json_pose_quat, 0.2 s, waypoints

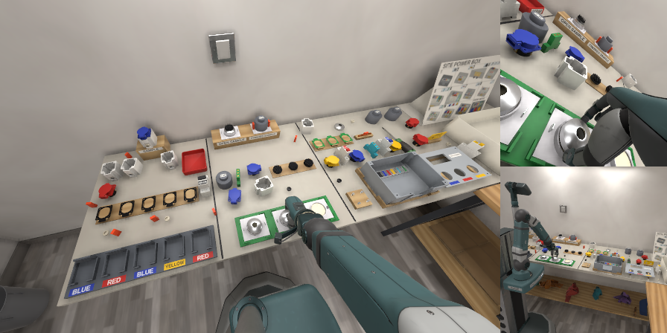R 139 403 40, 0 0 -100, 23 97 0, 31, tips 15 15 124, 15 77 125, 6 45 64. Base. Head 76 55. Camera -43 243 633, 14 56 -82, 97 -24 0
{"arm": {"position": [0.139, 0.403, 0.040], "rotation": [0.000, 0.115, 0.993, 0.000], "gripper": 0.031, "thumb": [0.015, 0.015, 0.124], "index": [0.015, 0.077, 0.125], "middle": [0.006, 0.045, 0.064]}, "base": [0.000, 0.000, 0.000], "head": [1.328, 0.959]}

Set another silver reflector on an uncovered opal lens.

{"arm": {"position": [0.139, 0.403, 0.037], "rotation": [0.001, 0.116, 0.993, 0.001], "gripper": 0.016, "thumb": [0.015, 0.022, 0.123], "index": [0.016, 0.071, 0.125]}}
